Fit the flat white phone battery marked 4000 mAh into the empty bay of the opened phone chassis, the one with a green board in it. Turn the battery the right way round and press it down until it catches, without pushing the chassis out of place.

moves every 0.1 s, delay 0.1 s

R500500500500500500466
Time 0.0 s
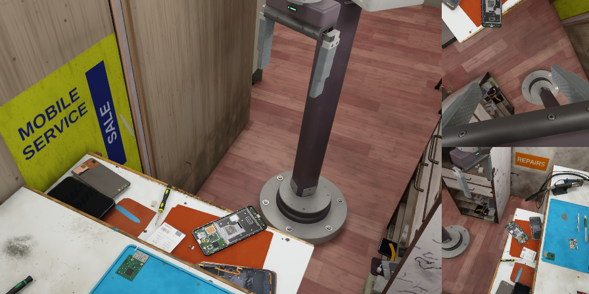C543 R531604397496600500430498572110e562494433

R496502498
R490506494499499501500
R480513487496498504500
R469521479493497507500
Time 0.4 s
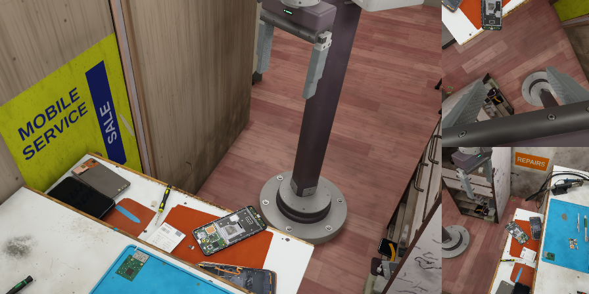C543 R529605396496600499429498571085e561495432

R461526474490497509500
R457530472487496511500
R456532473485495513500
R457532474484494514500
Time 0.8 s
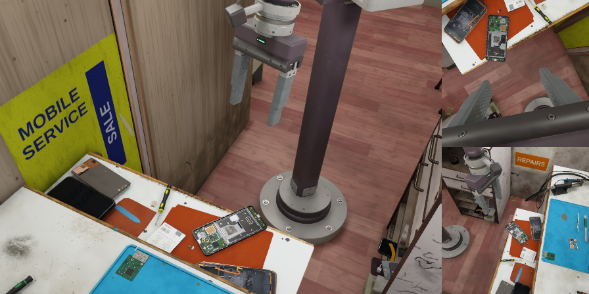C543 R513616386484598485426498568076e555503427

R459532475483494514500
R462533476483494513500e494541475
R463535476483494513500e497551472
R465538475483494511500e496561473
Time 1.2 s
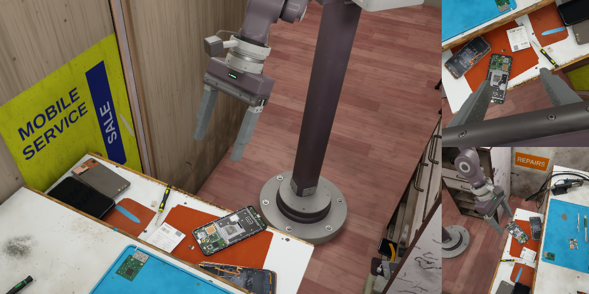C543 R497630376470588463421499562076e550517419

R464540475484495511500e492567480
R466541476486496510500e492572486
R471539478490497508500e493566493
R479534481493498505500
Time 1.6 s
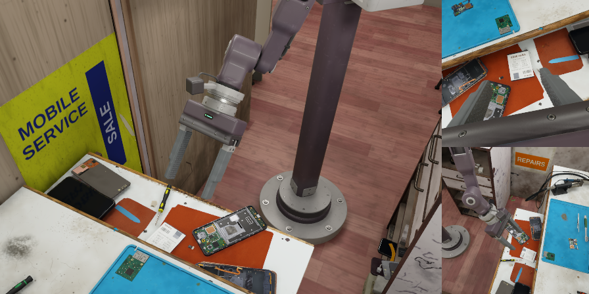C543 R484646366462574445417500556076e546542411

R485527486
R491519490
R495510494
R498504498
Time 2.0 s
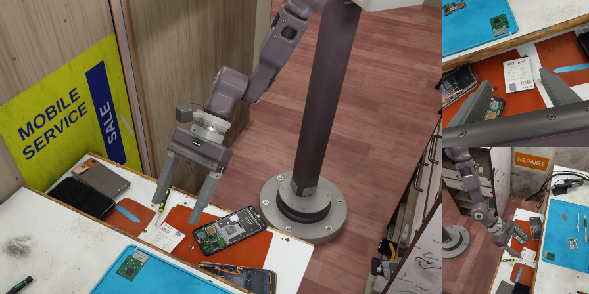C543 R478656361461571441417500555076e544560412

hold
hold
R500501499500500500496
R498502497
R495504494500501500500
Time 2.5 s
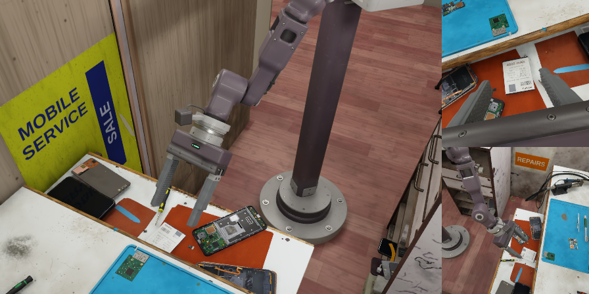C543 R478656361461571441417500555076e544561412

R492508490
R490513487500502500500
R489516487
R491516490
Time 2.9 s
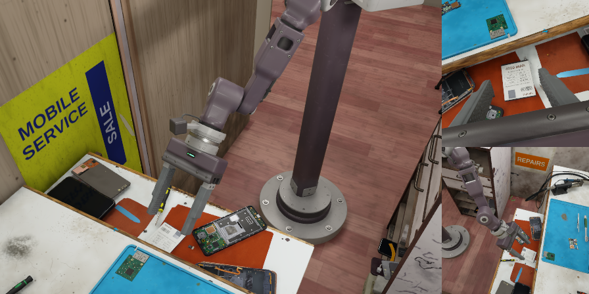C543 R475659357460571442418500557072e542567414

R494515493
R496513496500501500500
R498510498
R499507499
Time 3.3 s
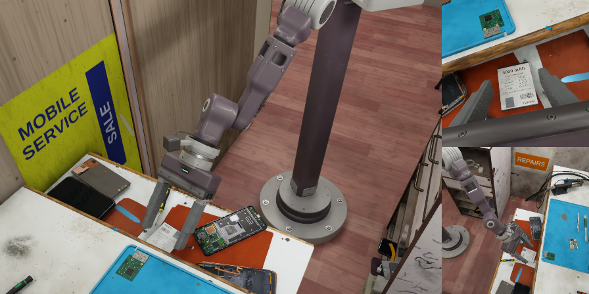C543 R472665354460571443418500558072e541578418

hold
hold
hold
R500500499500500501479
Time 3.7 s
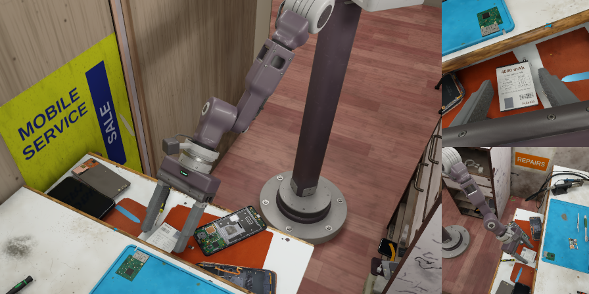C543 R472667354460571442418500558072e540579419

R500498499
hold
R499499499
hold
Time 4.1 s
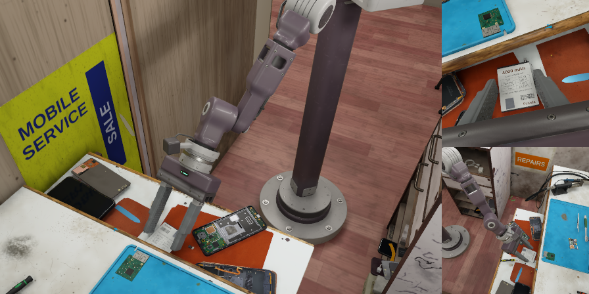C543 R472666354459571442418500557055e541579418

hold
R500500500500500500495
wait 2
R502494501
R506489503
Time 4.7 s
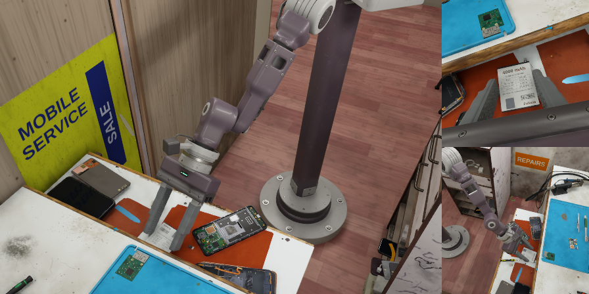C543 R472666353459571442418500558055e541580419

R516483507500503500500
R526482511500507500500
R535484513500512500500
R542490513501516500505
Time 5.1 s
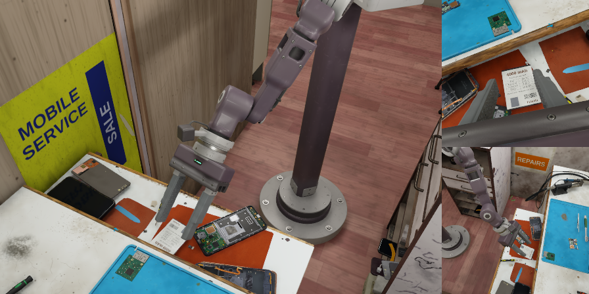C543 R480660357456570444422500562056e548569410

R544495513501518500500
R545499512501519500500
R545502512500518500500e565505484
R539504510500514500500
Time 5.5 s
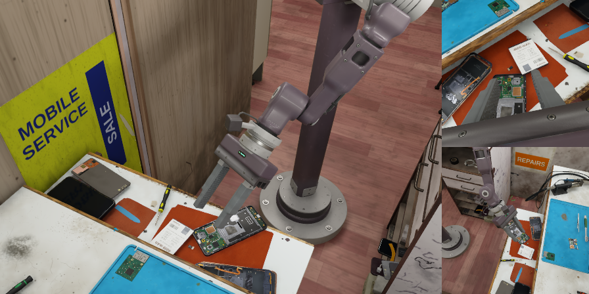C543 R497658362444571456439500579051e572564398

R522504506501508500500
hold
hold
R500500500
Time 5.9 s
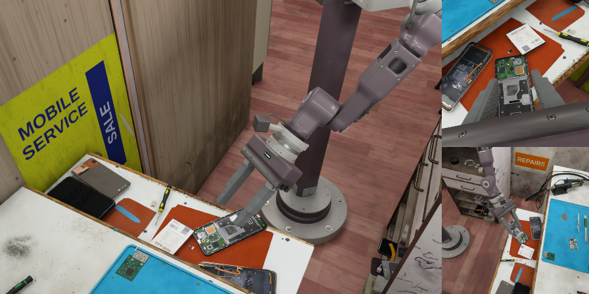C543 R505659364440571462447500585051e586566396

R499499500500500500520
R494497499500498500500
R486496498500495499500
R476495497500490498500
R470495496499486497500
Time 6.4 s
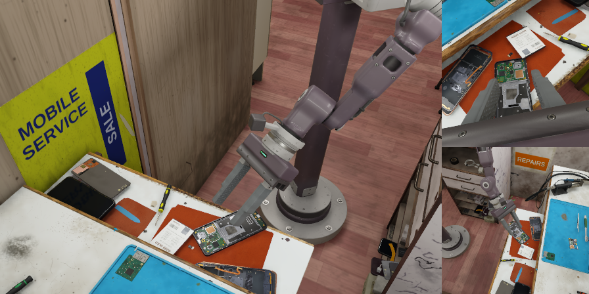C543 R502658363441571461444500583061e582565396

R467497495499483497500
R466499494499482497500
R468500494499484497500
R472500496499487497500
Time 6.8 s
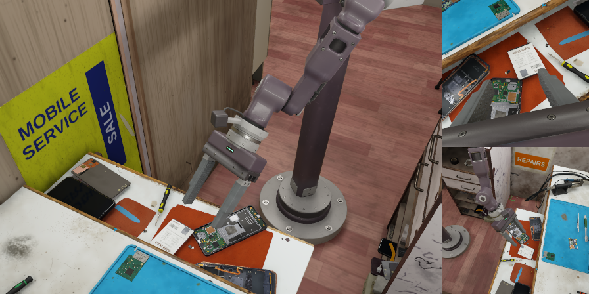C543 R489657361453573450428502570071e559559403

R479501497499491498500
R486501499500495499500
R493501499
R497500500500499500500
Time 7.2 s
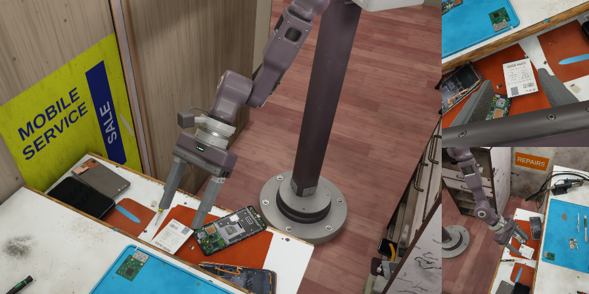C543 R480657360463574444420505560071e544560412

hold
hold
hold
R499501498
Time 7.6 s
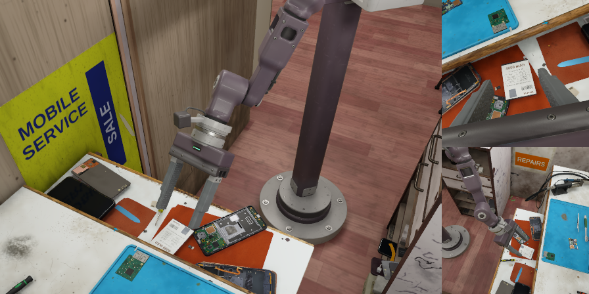C543 R480657360463574443419505559071e543560413

R497503495
R493506491499500500500
R491509489499499500500
R491511490499499500500e496524507
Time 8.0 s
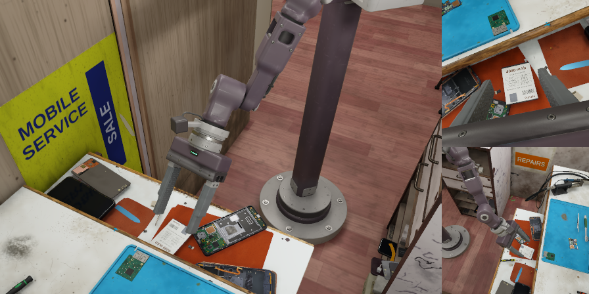C543 R478659358463573443419505559071e542563413

R493513492
R496512494
R497510497
R499508498
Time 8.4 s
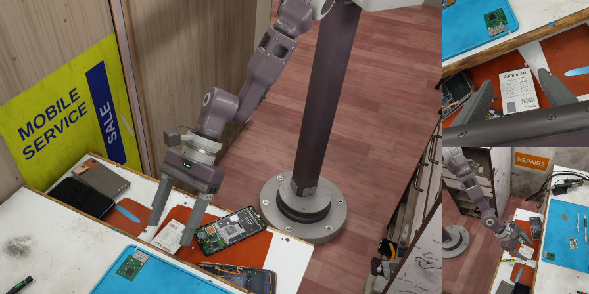C543 R475663355464573442419506558071e540572416

R500506499
hold
R500501500
hold
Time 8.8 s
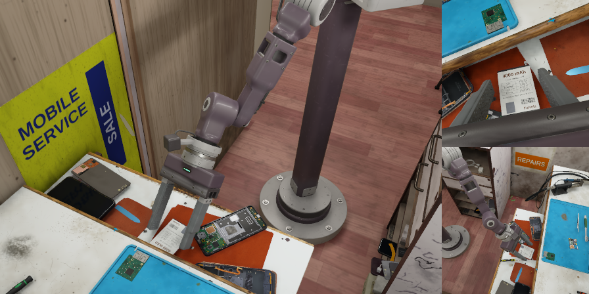C543 R475665354464573442419506558071e540575417

hold
R500500500500500500480
hold
hold
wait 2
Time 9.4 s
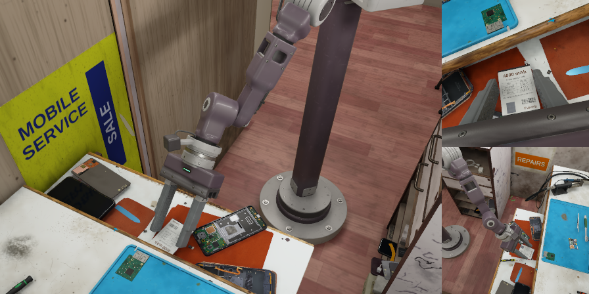C543 R475665354464573442419506558055e540575417

hold
R500500500500500500495
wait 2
R502493501
R506486502500501500500
R520482505500506500500
R533482509500511501500
R542486512501516503500
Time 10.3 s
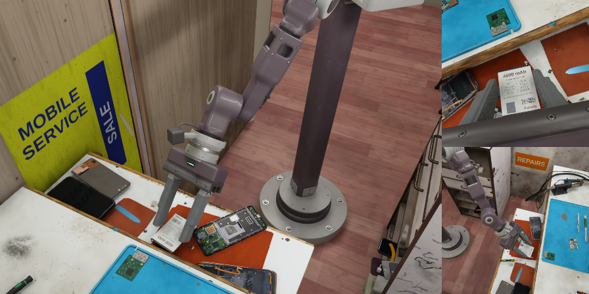C543 R479661355462573443420506560055e544568413

R545493514502519503500
R546499515502521503500
R545503514501520503500
R542506513501517503500
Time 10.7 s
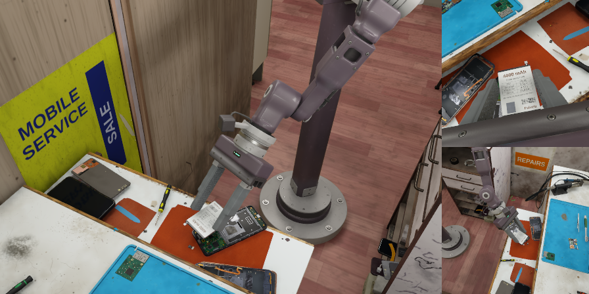C543 R496657360447572454437503577055e572563398

R536507511501513502500
R527507507501507501500
R517506505501504500500
R509504503
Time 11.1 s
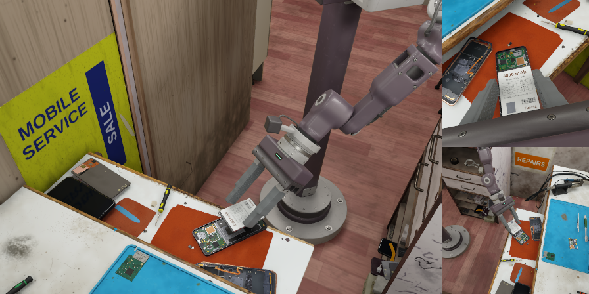C543 R510659365438570465451500587055e596570396

hold
hold
hold
R497501498
R493502496500499500500
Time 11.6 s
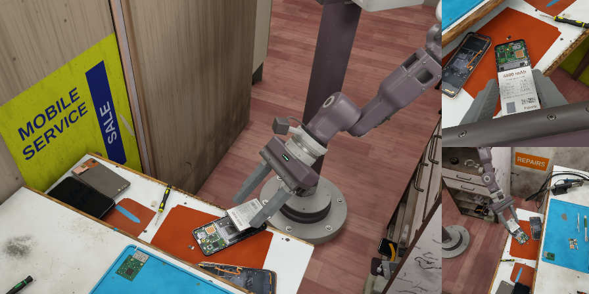C543 R513660365438571467453500588055e599571396

R490504494
R489506493
R492506495
R495506497
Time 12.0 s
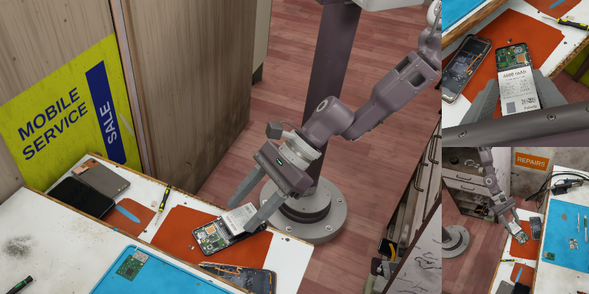C543 R509662363438571466452500588055e595574397

R498505499
R499505500
R500504500
hold
